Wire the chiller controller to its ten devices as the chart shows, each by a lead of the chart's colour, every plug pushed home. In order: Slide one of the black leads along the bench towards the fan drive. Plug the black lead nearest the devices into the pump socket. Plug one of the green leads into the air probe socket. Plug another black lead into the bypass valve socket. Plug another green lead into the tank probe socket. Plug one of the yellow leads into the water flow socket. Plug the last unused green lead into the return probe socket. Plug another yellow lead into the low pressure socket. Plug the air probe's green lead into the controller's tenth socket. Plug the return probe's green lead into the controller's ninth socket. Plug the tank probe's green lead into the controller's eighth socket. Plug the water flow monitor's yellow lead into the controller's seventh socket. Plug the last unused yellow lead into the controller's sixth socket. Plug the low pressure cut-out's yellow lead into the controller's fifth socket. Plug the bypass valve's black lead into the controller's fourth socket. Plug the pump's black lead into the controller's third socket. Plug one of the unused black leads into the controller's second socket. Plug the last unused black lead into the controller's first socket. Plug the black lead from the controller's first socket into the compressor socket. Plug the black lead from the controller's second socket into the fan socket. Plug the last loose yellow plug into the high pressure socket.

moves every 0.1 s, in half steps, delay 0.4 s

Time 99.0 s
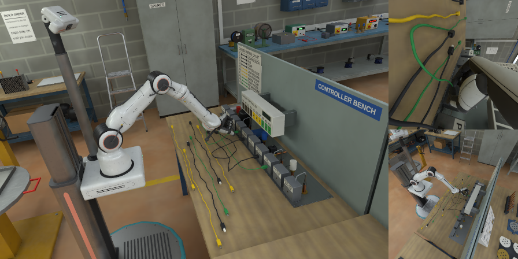C528 R548725636575564517478500597000t525552655i527575657m508561605r486557594l469555585e450602559

R524496503m500500496r500500496
R525496505m500500496r500501496l501501497
Rm500500496r500501496l500501497
Rm500500496r500501496l500501497
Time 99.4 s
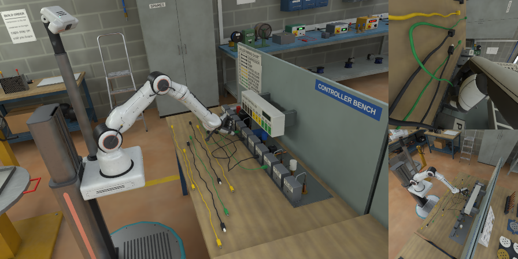C528 R548725636575564517478500597000t525552655i526575656m509562600r486557589l470556580e451602559

Rm500500496r500501496l500501497
Rm500501496r500501496l500501497
R521498503
R511498501m500502498r499502498l500501498
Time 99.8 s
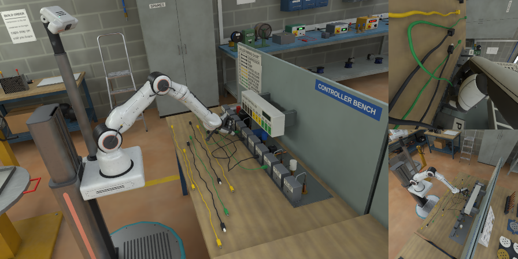C528 R549724636575564517478500597000t527552654i527575656m509562594r486558584l470558576e451603559

R502498499502502499500i503481488
R499498498t500517492i502487492m500500503r500500502l501499502
Rt498506497i500499497m500498510r500499505l502497508
Rt498497499i499508499m499500511r500498511l501498506
